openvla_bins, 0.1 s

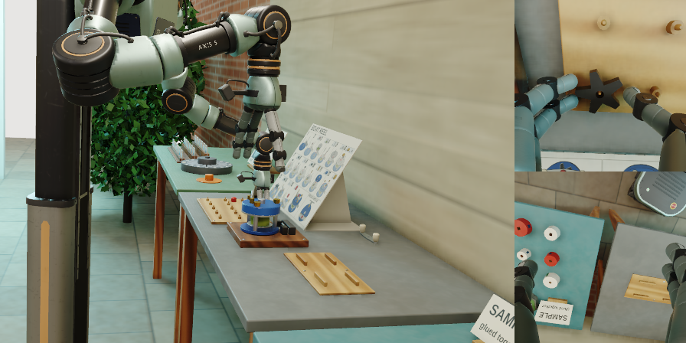R 5 -27 1120, -4 98 18, -47 -18 87, 126, tips 0 -75 146, 12 74 147, -12 74 147. L 6 137 2024, -7 98 17, -24 -19 95, 46, tips 0 32 145, 12 -31 146, -12 -31 146. Base. Camera 519, 7 -98 -18

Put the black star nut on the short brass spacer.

128 128 128 128 128 128 255 128 128 128 128 128 128 128 128 128 128 128 128 128 128 128 77 128 127 128 128 128 128 128 129 128 128 128 128
